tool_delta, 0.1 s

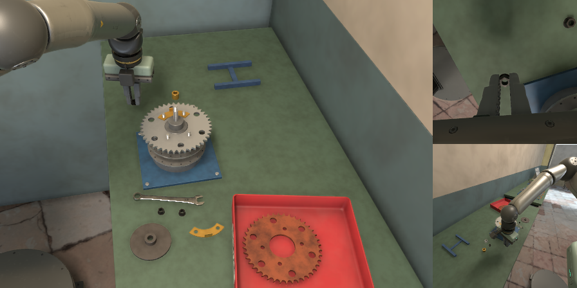R -181 700 812, 0 100 0, 100 0 -4, 11. Camera 777, 3 73 69, 100 -4 0

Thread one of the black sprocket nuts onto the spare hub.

R486514461500500477489
